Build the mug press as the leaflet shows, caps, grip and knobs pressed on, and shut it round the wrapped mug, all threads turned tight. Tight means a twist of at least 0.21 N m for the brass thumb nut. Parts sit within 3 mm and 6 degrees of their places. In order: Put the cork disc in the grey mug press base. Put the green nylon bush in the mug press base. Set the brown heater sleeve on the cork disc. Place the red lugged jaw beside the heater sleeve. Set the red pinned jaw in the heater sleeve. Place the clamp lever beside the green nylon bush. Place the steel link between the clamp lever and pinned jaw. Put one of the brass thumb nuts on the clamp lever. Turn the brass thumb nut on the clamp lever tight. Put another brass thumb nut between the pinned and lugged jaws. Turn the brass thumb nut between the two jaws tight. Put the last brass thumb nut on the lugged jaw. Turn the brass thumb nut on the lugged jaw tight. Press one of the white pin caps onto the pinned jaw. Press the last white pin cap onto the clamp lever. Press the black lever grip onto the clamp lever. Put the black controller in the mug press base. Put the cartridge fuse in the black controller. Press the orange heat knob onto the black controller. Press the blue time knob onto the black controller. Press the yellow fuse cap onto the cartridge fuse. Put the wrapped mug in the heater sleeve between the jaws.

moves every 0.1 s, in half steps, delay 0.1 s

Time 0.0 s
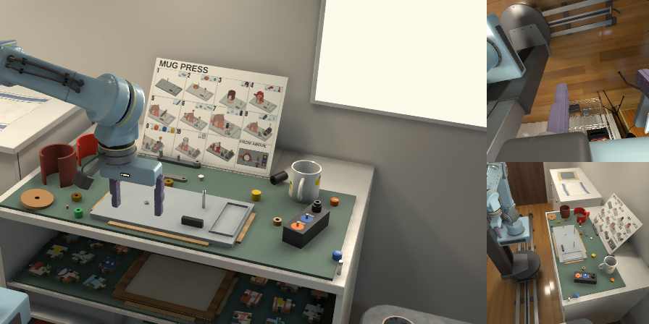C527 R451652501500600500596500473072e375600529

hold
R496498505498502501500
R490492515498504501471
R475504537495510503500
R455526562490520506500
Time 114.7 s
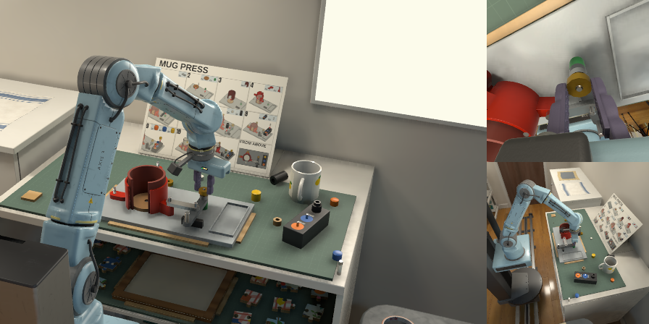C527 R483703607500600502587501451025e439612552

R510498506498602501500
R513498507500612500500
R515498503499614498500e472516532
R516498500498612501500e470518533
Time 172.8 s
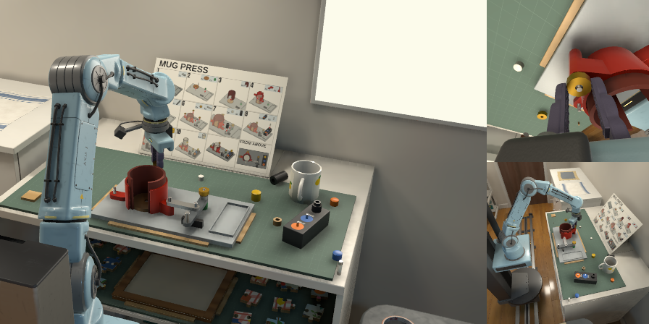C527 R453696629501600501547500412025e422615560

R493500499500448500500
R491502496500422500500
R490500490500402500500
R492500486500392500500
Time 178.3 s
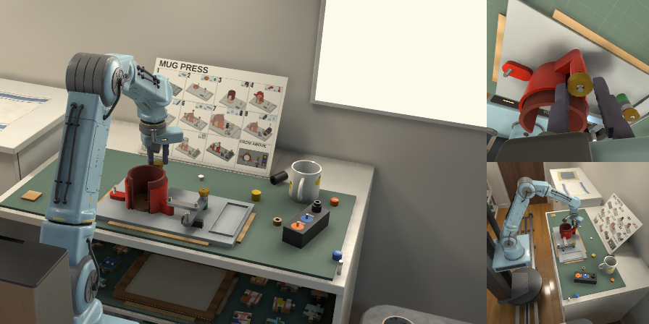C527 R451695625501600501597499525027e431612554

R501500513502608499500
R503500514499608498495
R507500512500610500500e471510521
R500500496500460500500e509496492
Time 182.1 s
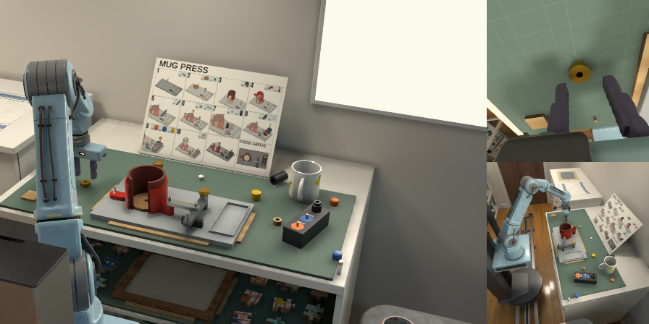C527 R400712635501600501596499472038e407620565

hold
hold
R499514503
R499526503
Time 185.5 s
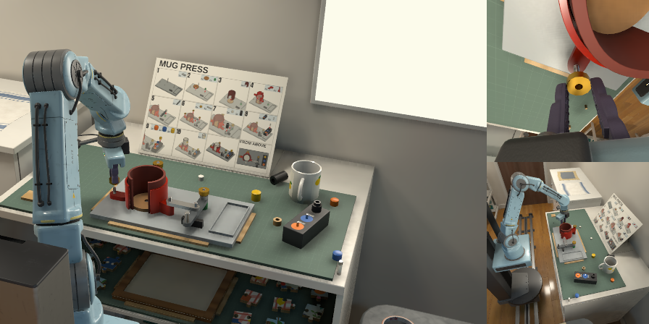C527 R426703618501600501533500405025e412610550

hold
hold
R500502500
R497506499
R497510499
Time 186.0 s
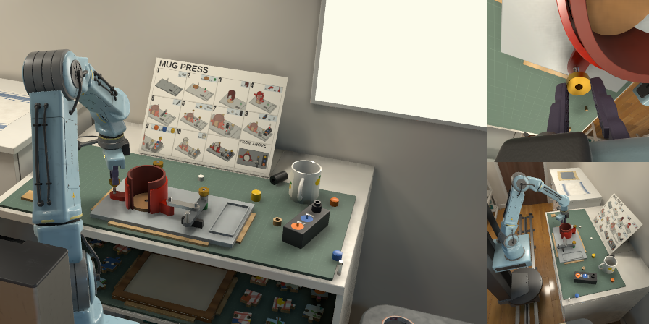C527 R426704618501600501533501406025e412610551

R498510501
R500510500
R500512500
R500512500
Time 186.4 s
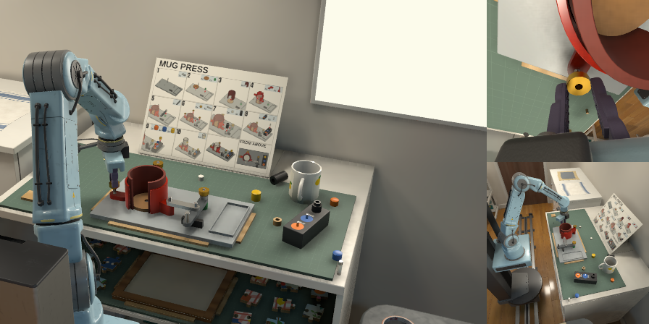C527 R426706618501600501533501406025e412611552

R500510500
R500510500
R500510500
R500508500498500501500
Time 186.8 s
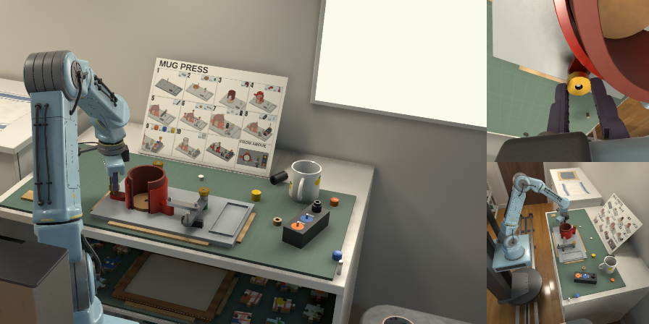C527 R426708618501600501533501406025e412611553

R500500500
R500500500500500500500
hold
hold
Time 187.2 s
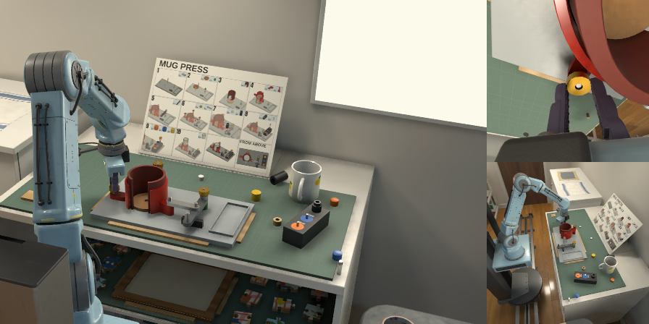C527 R426708618501600501533500406025e412611553

hold
hold
R500500500500500500511
hold
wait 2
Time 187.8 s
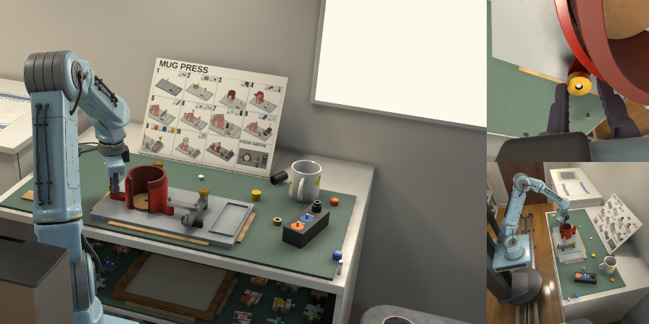C527 R426708618501600501533500406036e412611553

R500500500
R497504504
R497504504501500502487
R500502500
R503500496500498500500
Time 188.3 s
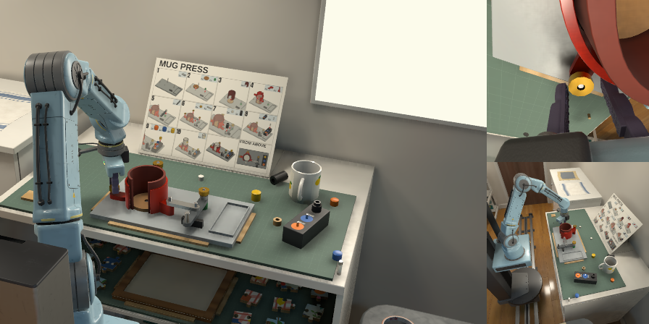C527 R425709618500600501533501406033e412612554

R499500503500494500509
R497500504500490500500
R497500504500488500500
R501500497500492500500
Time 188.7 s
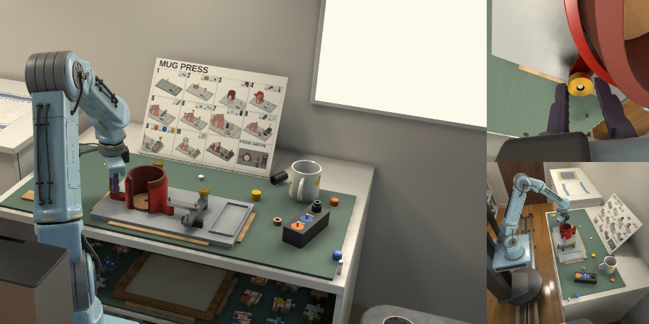C527 R425709618500600501537501407034e412611554

hold
R503500496500516500488
R504500500500546500500
R509500500500578500500
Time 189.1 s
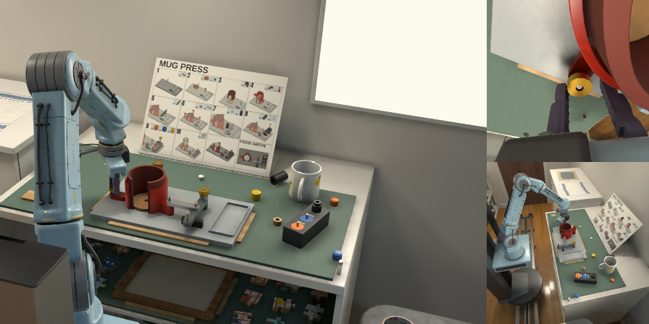C527 R426709618500600501536501407034e412611553

R513500499500602500500
R514500497500616500495
R513498495500620500500
R511498491500612500500
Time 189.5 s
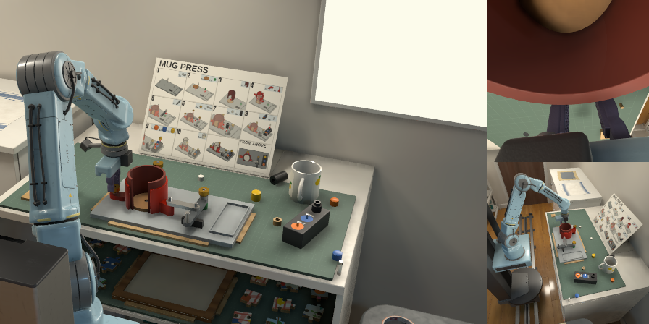C527 R428709618500600501467501406026e407613554

R508498491502594499500
R505498493500562500500
R503498496500528500500
R501498502500490500510
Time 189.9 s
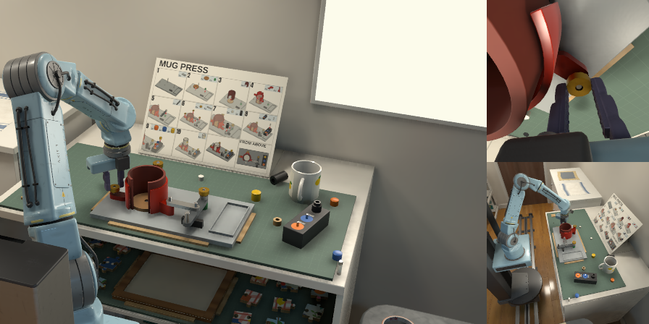C527 R430709617500600501414501450025e401614555

R501498506500452500500
R499498510500422500500
R492502509500398500500
R485502506497384499500
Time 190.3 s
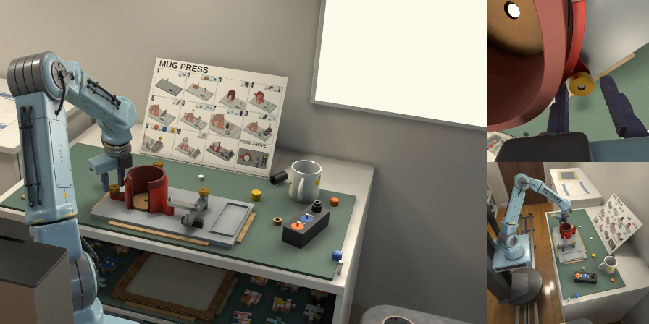C527 R430709618500600502434501425036e404613555

R484500504499380498500
R485500502500390500500
R488500495500408500500
R493500495500438500500
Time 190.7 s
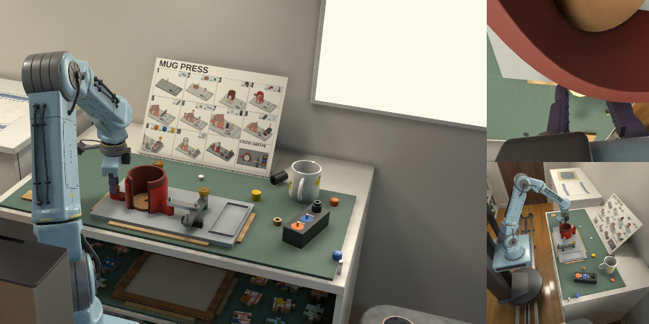C527 R426709619500600501513501401036e411612554

R497500495500472500500
R503500496500510500487
R506500499500548500500
R511500499498580501500
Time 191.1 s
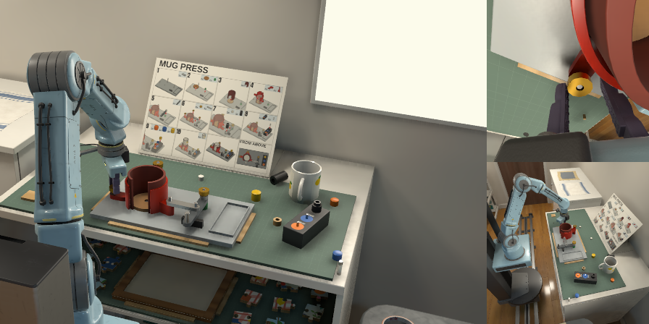C527 R426709618500600502537501407033e413611553

R512500498498606501493
R514500497500618500500
R512500493500622500500
R511498491500612500500
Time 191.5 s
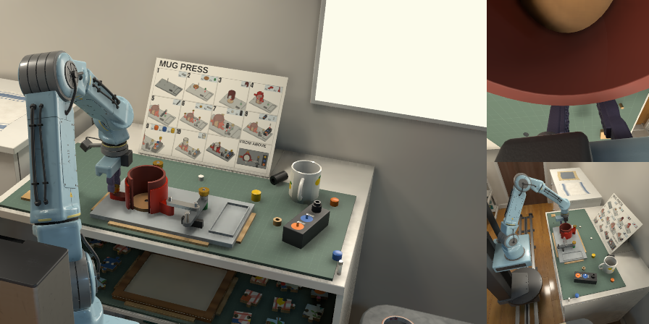C527 R428709618500600501468501405026e408612554

R507498492500596500500
R503498494500566500500
R503498496500530500500
R501498502500492500510
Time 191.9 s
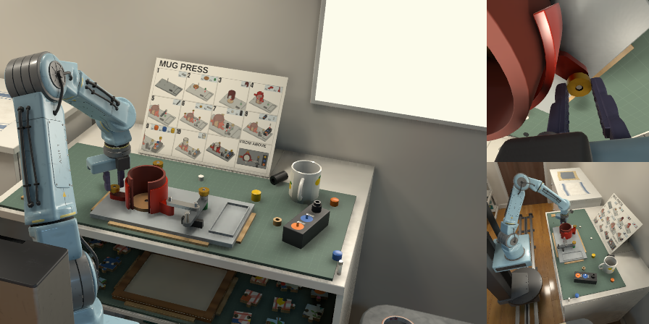C527 R430709616500600501414501449025e402614554

R499500507500454500500
R497500511500422500500
R492500509500398500500
R488500507500384500500
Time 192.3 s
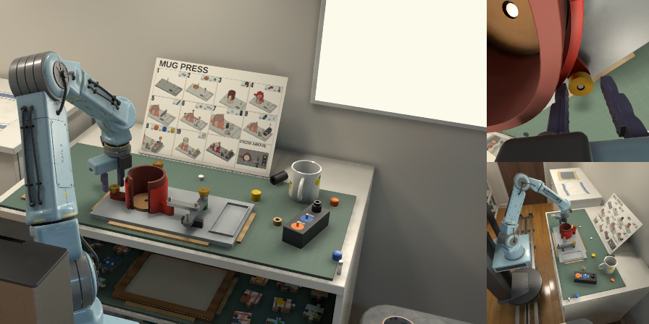C527 R429709618500600501434501425036e405613555

R484500504499380498500
R485500502499390498500
R486500496498410501500e514496497
R493500495498438501500
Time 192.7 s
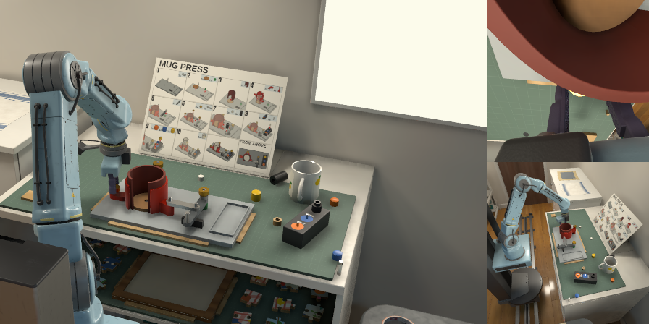C527 R426709619501600501513501401036e412612554

R497500495500472500500
R503500496500510500487
R506500499500546500500
R511500499500580500500
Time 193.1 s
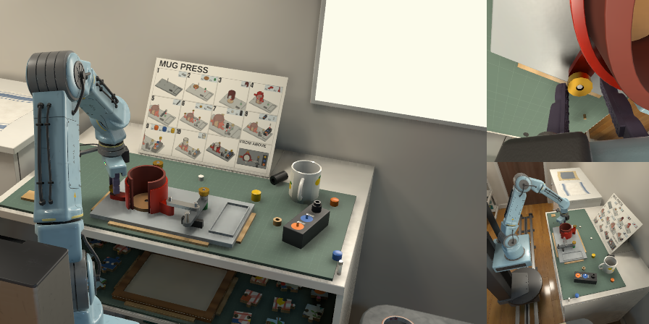C527 R426709618500600501536501407032e413611553

R513500499500606500492
R514500497500618500500
R514500492500622500500
R511500491500614500504
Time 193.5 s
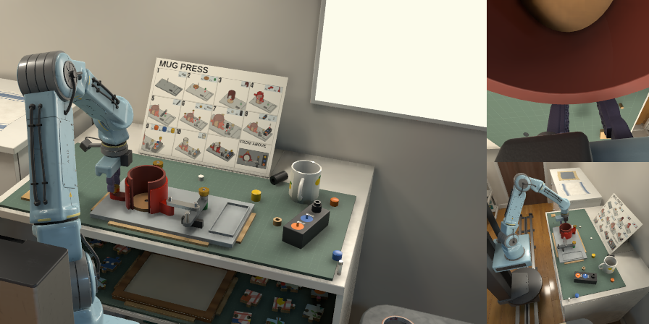C527 R428709618500600501468501405027e408612554

R508498491500594500500
R505498493500564500500
R502498495500532500500
hold
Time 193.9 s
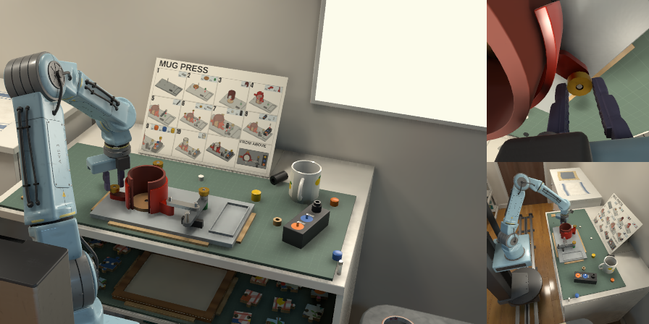C527 R430709617500600502414501449027e401614555

hold
hold
hold
R501498502500470500510
R499500507500434500508
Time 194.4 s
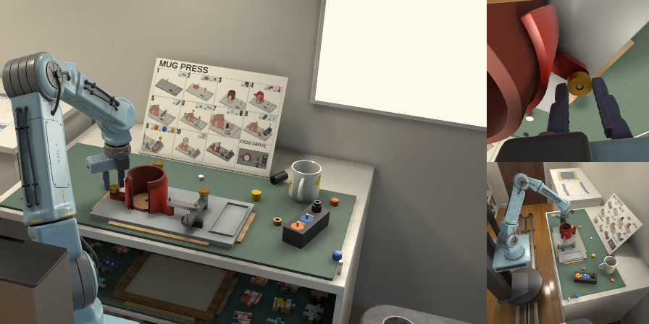C527 R430709617500600502415501448027e402614555

R494500510497408499500
R487502510497390499500
R485500506500382500500
R485500502500384500500
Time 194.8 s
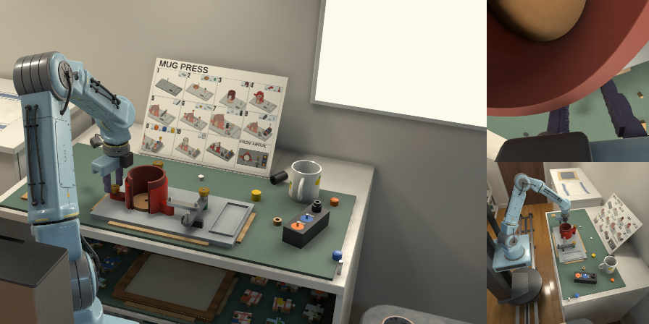C527 R428709619500600501472501404035e409612555

R487500498500400500500
R491500496500420500500
R495500496500456500500
R498500497500490500488
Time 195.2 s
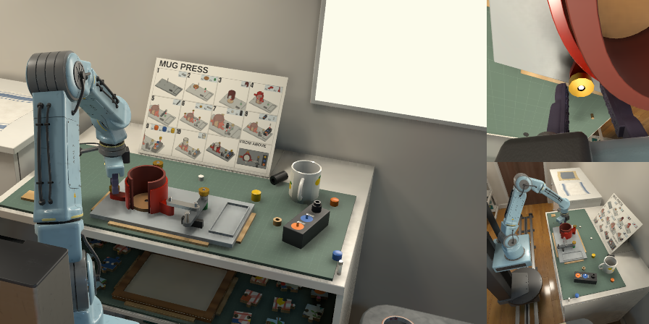C527 R426709618500600501534501406035e413611554

R503500498500530500500
R509500500500564500500
R512500498500594500491
R514500497500612500500
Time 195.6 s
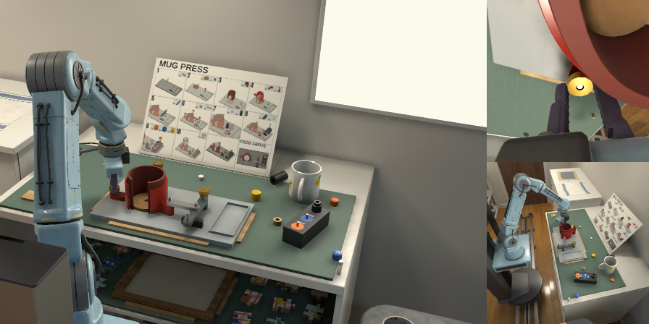C527 R426709618500600501518501402027e412611554

R515500494500620500500
R513498490500620500500
R510498490500604500500
R507498492500582500500
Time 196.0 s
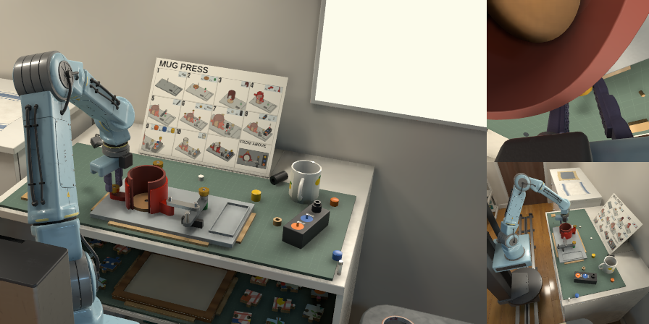C527 R429709617500600502431501427027e404613554

R503498494500548500500
R501498497500512500510
R501498502500472500508
R499498507498438501500
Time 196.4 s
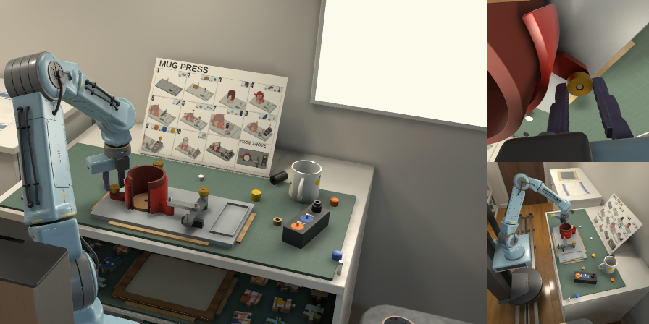C527 R430709617500600502416501446031e403613555

R494500510498410501500
R489502509500390500500
R484500504500382500500
R483500503499386498500
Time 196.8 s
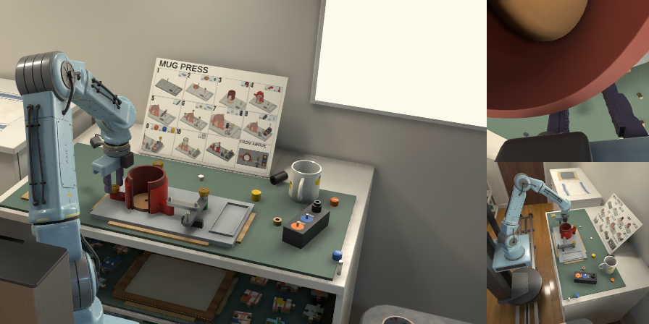C527 R429709618500600501461501408035e408613555

R486500499500398500500
R491500496500420500500
R497500495500456500500
R500500496500490500488
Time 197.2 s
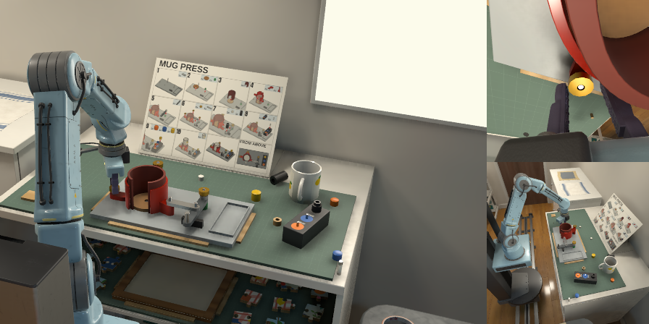C527 R426709618500600501534501406035e414611554

R503500498500530500500
R506500499500566500500
R511500499500594500500e469508506
R515500498500612500500
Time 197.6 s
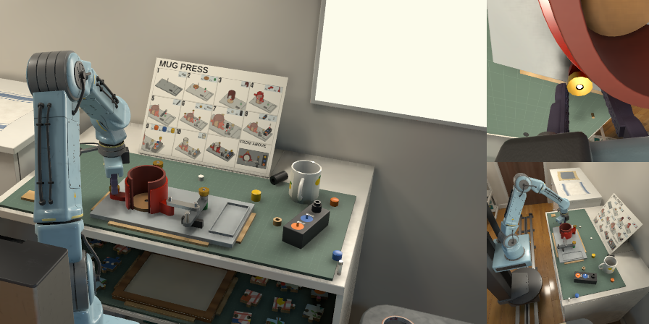C527 R426709618500600502519502402035e413611553

R513500495500620500500
R514500492500620500500
R509500492500602500495
R505500493500580500500
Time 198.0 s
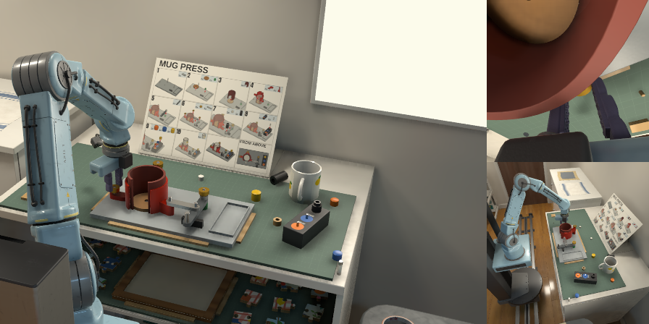C527 R429709617500600501438501422026e405613554

R504500495501546502500
R502500499501510502510
R500500504500470500500
R499500510499436498500
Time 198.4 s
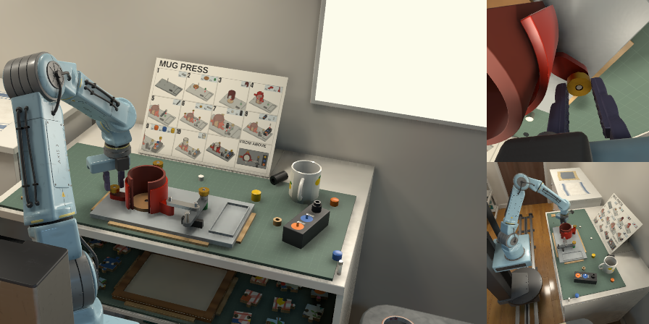C527 R430709617500600501415501447033e403614555

R494500510499408498500
R489500509498390501500
R485500506498382501500
R485500502500382500500
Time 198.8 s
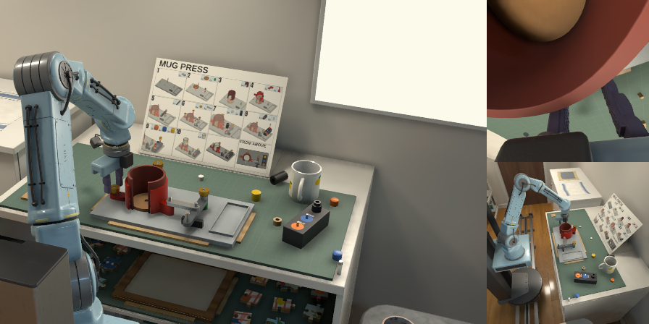C527 R428709618500600501460501408036e407613555

R486500499500400500500
R491500496500420500500
R495500496500456500500
R499500494500490500487
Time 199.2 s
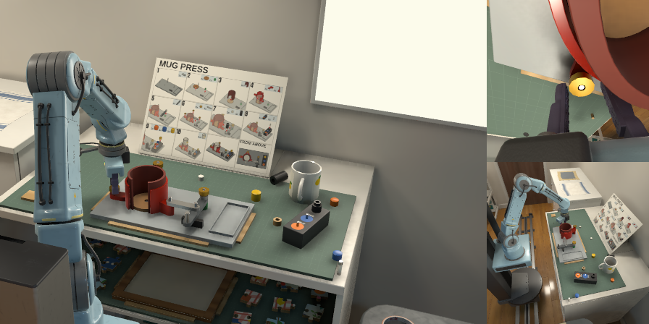C527 R426709618500600501538501408036e414611553

R503500498500530500500
R507500501500564500500
R513500499500592500500
R514500497500612500493
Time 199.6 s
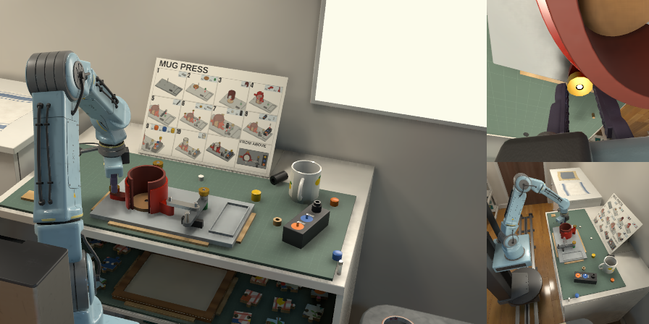C527 R426709618500600501509501400027e411612554

R513500495500620500500
R512498493500618500500
R509498492500604500500
R505498493501580502500
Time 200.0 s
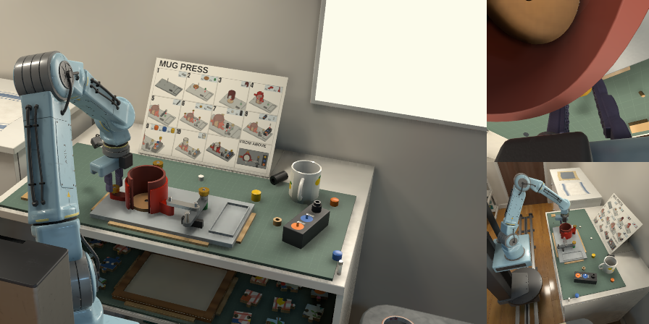C527 R429709617500600501431501428026e404613554

R503498496501546502500
R502498499500516500500
R500498500
hold
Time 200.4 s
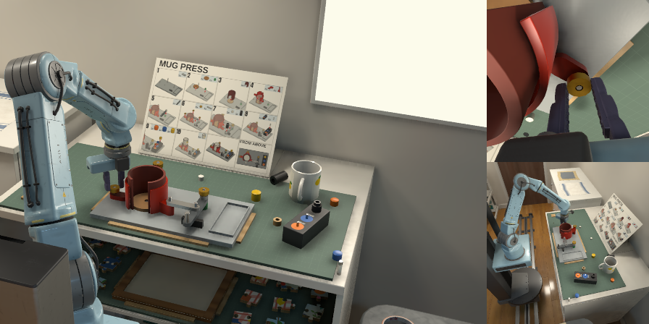C527 R430709616500600501413501450025e402614555

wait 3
R500496500
hold
hold
R500496504500468500510
R499498510500434500500
R495498512500406500500
R489502509498392501500
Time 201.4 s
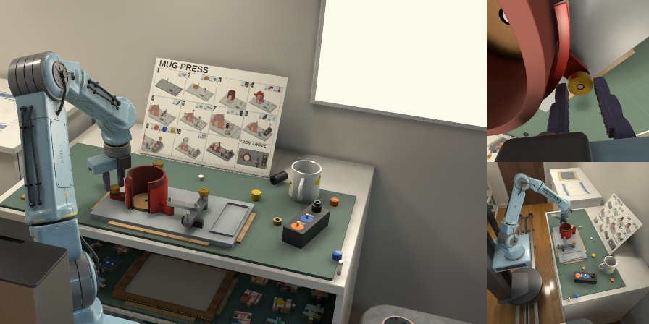C527 R430709618500600502434501425035e406613555

R484500504500384500500
R483500503500386500500
R485500497499398498500
R491502496499420498500
